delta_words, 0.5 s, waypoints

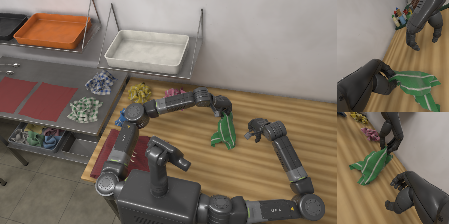R 292 1172 769, -1 100 5, -19 -6 98, 46, tips 15 17 124, 21 78 125, 4 77 126, -13 78 122, -28 80 109. L 160 1148 883, 5 100 3, -90 5 -44, 3, tips 16 -41 122, 20 -59 125, 4 -59 125, -13 -54 122, -28 -57 109. Base. Camera 1293, -8 78 63, 99 10 0

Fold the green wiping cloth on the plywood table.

R right 35 up 5 near 17 ccw 7 open 1t501500500i500500500m500500500r500500500l500499499 L left 24 up 90 near 41 ccw 7 close 3t501485494i500510497m500505498r500501500 B500500500
